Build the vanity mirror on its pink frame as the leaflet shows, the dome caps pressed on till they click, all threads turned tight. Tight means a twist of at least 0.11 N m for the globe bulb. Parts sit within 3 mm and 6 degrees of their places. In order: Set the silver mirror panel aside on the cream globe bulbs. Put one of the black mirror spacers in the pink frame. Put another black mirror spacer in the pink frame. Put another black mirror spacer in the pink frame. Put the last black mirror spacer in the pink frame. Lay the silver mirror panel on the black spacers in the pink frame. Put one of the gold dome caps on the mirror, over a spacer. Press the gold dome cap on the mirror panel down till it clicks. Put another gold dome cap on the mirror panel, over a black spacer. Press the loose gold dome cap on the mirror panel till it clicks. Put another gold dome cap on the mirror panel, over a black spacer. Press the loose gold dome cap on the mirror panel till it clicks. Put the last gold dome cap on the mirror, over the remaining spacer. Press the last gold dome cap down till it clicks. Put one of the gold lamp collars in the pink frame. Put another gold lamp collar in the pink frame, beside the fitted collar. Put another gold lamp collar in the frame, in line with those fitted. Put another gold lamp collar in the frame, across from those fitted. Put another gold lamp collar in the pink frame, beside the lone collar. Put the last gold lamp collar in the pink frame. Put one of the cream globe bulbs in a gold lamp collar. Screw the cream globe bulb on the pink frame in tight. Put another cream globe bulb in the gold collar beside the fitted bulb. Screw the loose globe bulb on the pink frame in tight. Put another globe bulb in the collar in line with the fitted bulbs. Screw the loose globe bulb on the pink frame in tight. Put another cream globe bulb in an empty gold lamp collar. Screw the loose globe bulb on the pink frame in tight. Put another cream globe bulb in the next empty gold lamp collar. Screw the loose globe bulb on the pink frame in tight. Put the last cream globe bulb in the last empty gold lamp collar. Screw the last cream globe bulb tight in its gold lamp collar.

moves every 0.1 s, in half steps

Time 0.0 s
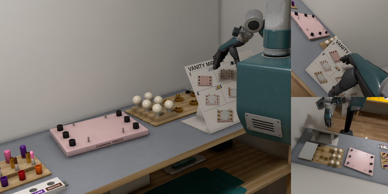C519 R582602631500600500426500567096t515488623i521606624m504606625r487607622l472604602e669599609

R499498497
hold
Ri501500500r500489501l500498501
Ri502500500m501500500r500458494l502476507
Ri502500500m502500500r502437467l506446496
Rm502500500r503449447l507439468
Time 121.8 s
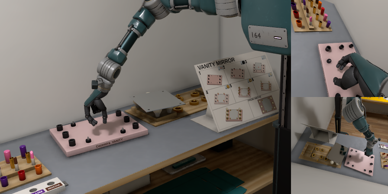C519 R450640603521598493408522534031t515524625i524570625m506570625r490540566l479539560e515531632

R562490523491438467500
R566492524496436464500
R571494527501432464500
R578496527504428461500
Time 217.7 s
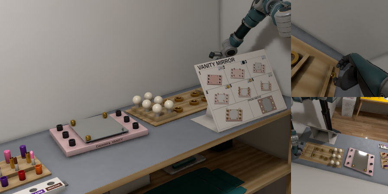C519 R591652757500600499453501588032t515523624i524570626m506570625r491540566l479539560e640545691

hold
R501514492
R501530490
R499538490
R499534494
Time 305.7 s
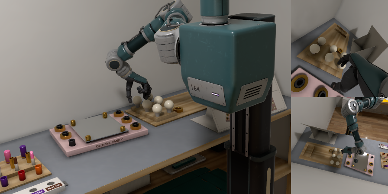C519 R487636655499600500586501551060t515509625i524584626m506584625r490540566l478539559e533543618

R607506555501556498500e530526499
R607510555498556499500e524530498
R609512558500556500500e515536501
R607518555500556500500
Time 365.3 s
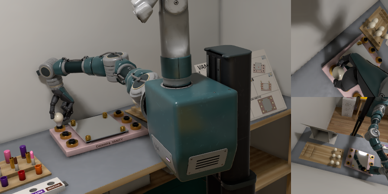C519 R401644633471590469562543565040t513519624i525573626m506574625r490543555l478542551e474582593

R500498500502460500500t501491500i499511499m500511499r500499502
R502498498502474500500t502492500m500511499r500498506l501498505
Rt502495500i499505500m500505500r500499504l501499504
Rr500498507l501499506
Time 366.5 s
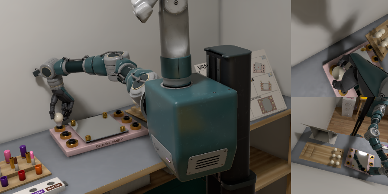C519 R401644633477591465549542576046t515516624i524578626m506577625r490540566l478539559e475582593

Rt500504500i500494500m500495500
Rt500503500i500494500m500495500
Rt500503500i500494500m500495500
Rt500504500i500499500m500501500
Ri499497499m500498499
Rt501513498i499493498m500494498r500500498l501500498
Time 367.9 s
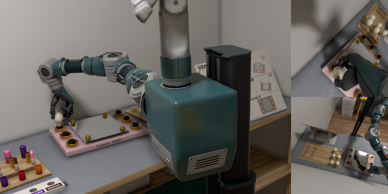C519 R401644633467590473569543558034t510522624i525570625m507572625r490540559l479540554e474582593

Rl500501498
Rt510523494m499488496l500501498
Rr499501499
hold
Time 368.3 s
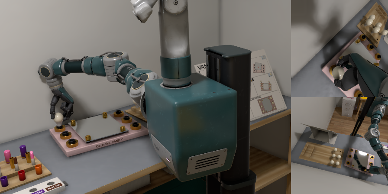C519 R401644633467591473569543558034t511522624i524571625m506572625r490541557l478541552e474582593

hold
R506496499t511523494r500502499
hold
hold
hold
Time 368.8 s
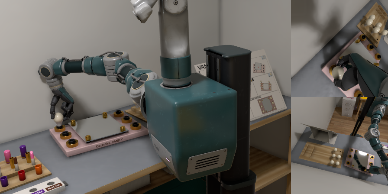C519 R401644633467590473569543559034t514521624i524571625m506571625r490543556l478541551e475582593

Rt505512498i499493499m500494499
R504496498500500500500t499500500i501500500m500500501
Rt499499500i500501500m500501500
R504496498500496500500t499499500i500502500m500502500
R502498500500484500500t500499500i499502500m500502499
R502498500500470500500t500498500i500503500m500503500
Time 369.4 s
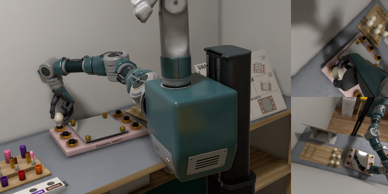C519 R401644633469591471566542562040t513519624i525573626m506574626r490543556l478541551e475582593

R500498500500462500500t501492500i500508500m500508500r500498503l500499502
R500498500500460500500t502489500i500510500m500509500r500499503l501498505
R502498498500474500500t502493500i499507500r500498506
Rt501498500r500500504l500499503
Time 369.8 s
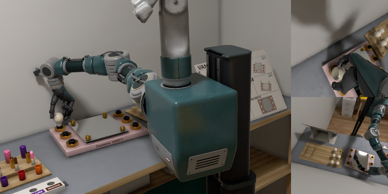C519 R401644634477591464550542576058t514509625i524582626m506583625r490541560l479539555e475581593

Rr500500502l500500502
R502498498r500500502l500500502
Rr500500502
Rt500505500i500495500m500495500r500499504l501500503
hold
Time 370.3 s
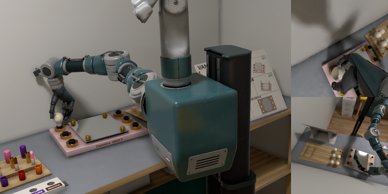C519 R401644633477591464550542576056t515511625i524582626m506583625r490541564l479539558e475581593

Ri500495500m500495500
Rt500504500i500495500m500495500
Rt500504500i500494500m500495500
Rt500504500i500494500m500495500
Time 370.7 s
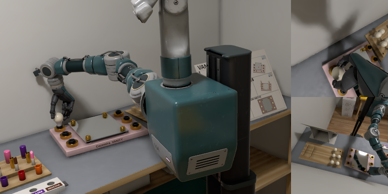C519 R401644633477591464550542576044t515516625i524575626m506575625r490540566l479539560e475581593

Rt500504500i500494500m500495500
Rt500504500i500499500m500495500
Rt500501500i500498500m500499500
Rt501510498i499494498m500496498r500500498l500500498
Rt502520496i499489497m500492497r500500497l500500497
Rt502525494i498486497m500489496
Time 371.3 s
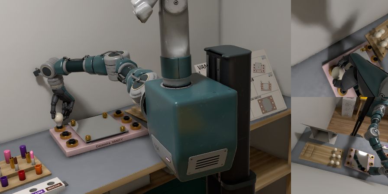C519 R401644633477591464550542576037t515519624i524572625m506572625r490540564l479539558e475581593

R502498496500510500500r500500497l501500497
R504498496500532500500t502525494i498485497m500488497r500500497
R505498494500544502500m500488496l501501498
R505498494500540502500r500500497l500500498
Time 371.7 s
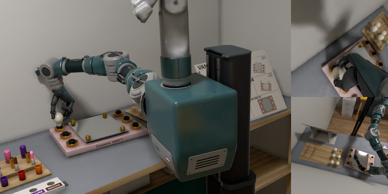C519 R401644634472591468559542568036t512520624i524570626m506572625r490540561l479539556e475582593

R503498494500526500500
Rt509524494r500501497l500500498
R502498496500504500500
hold
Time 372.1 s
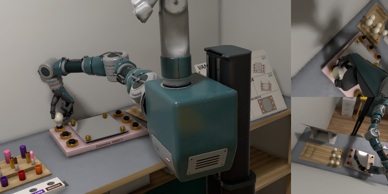C519 R401644633467590473569543559035t510521624i524570626m507572625r490541558l479540553e474582593

Rt512524494r499501498l500501498
hold
hold
Rt506512498i499493498m499494498
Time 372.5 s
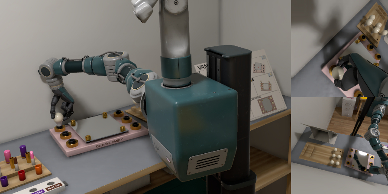C519 R401644633467590473569543559035t511521624i525571626m506572625r490542556l478541551e475582593

Rt499500500i500499500m500499500r501500501l500499501
R500498498500500500500t499499500i500501500m500501500
R500498498500496500500t499499500i500502500m500502500
R500498498500484500500t500498500i500502500m500502500
R502500498500468500500t500497500i500502500m500502500
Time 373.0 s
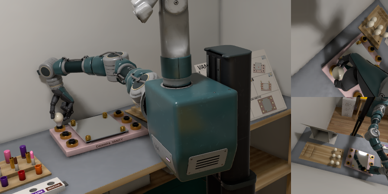C519 R401644633469590471565543563040t510519624i525574626m506575625r491542557l478540552e474582593

R500500500500450500500t502492500i499510500m500508500r499499502l500500502
R500498500500438500500t504492500i499511499m500511500r499499504l501499503
R500498502500440500500t504494500i499508499m500507500
R500498500500452500500t503497500m500502500l500501504
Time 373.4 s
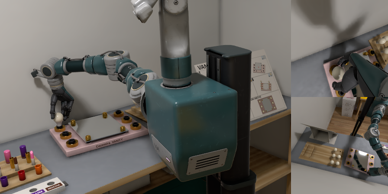C519 R401644633484590460535543583058t513511624i524584625m506584625r490540561l479539555e475581593

R502498500500472500500r500500502l500501503
R502498498r500500502l500500503
Ri500499500r500500502l501499502
Rr500500502
Rr500500502
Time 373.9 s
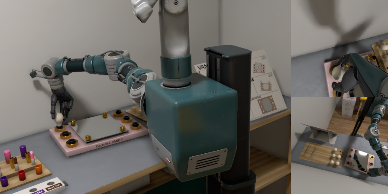C519 R401644633487590459528543586058t514510624i524583625m506584625r490540564l479539559e476581594

Rr500500502l500500501
Rr500500502
R502500496
hold
hold
R502498498
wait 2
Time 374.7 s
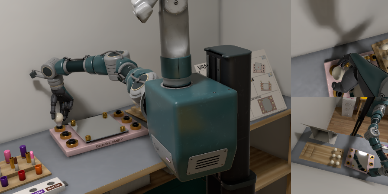C519 R401644633487590459528543586058t514510624i524583625m506583625r490540566l478539560e476581594

Rt501506500i500495500m500495500
hold
Ri500495500m500495500
Rt500504500i500495500m500495500
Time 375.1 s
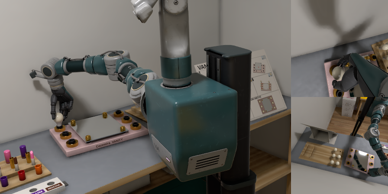C519 R400644633487590459528543586048t515515624i524578625m506579625r490540566l478539560e476581594

Rt500504500i500495500m500495500
Ri500496500m500495500
Rt500504500i500496500m500495500
Rt500504500i500496500m500495500
Rt500499500i500496500m500499500
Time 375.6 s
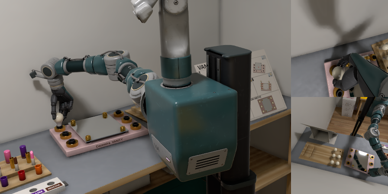C519 R401644633487590459529543586039t515518624i524571625m506572626r490540566l478539560e476581594

Rt500501500i500501500m500499499
Rt500511498i499497499m500495498r500500499l501500499
Rt501521496i499493498m500490497r500500497l501500497
Rt502525493i499488497m500488496
Rt502523494r500500497l501500497
R504498498500512500500t501524494i499488498m499487496r500500497l501500497
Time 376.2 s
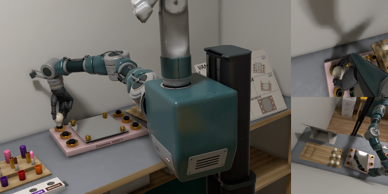C519 R400644633487590459528543586035t516521624i524571625m506572625r490540563l479539557e476581593

R506496499500532500500t501523494
R506496499500550500500r500500497l500500498
R508496497500556500500t504524494m500486496r500500497l500500498
R509496495500552500500t508524494i498490497l500500498
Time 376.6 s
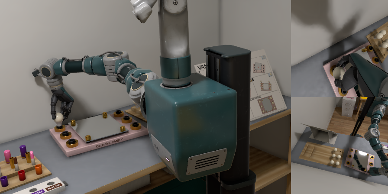C519 R400644633476590465551543574034t508522624i525569625m507573625r490540559l479539554e475582593

R509496493500544500500
R509496493500532500500t513524494r500501498l500501499
hold
hold
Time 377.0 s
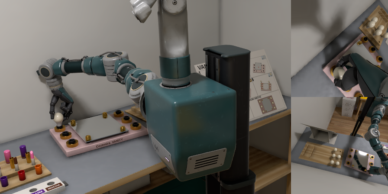C519 R400644634468590472566543562034t513522624i525568625m508573626r490541557l479540552e475582593

Rt509523494m498484495r499501499l500501499
hold
Rt506518496i498494498m498488496
Rt501506499i499498499m500496499r501500500
Rt499499500i500501500m501500500l500499501
Rt499499500i500501500m501501500
R506496497500496500500t499498500i500501500m500502500
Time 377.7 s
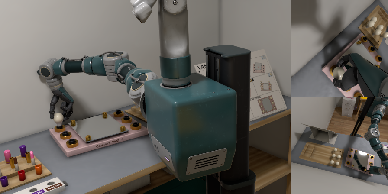C519 R401644633468591472567542561038t515520624i526571625m508574626r491541557l478540552e475582593

R502498498502484498500t499499500i500501500m500502500
R498500498507466495500t499495500i499506500m500505500r500499502l501500501
R496500498515432489500t500490500i499513500m499509500r499499502l501500502
R494498497523402488500i498511500m499507499r499499506l501499505
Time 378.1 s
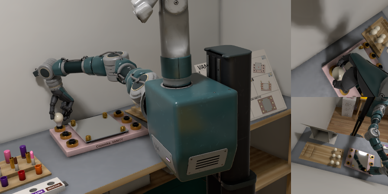C519 R401644633479593469551537578049t514514624i525577625m508580626r491540558l479540553e475581593

R496496496523398490500t501495500i499506500r499500504e525488510
R498496496518416496500t501499500r500500503
R500496496508450499500t501501500r500500502l500500502
Rr500500502
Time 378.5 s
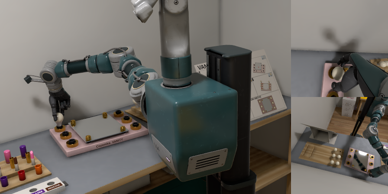C519 R401644633501597475500525597059t515510624i524583625m507584625r490540563l479539558e480578595

Rr500500502l500500502
Rr500500502
Rr500500502
Rt500505500i500495500m499495500
hold
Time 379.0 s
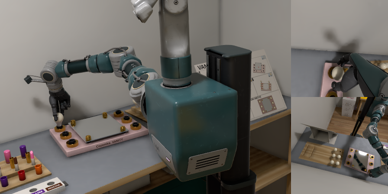C519 R401644633501597475499525597057t515511624i524583625m507583625r490540566l478539559e481578595

Ri500495500m500495500
Rt500504500i500495500m500495500
Rt500504500i500495500m500495500
Rt500504500i500495500m500495500
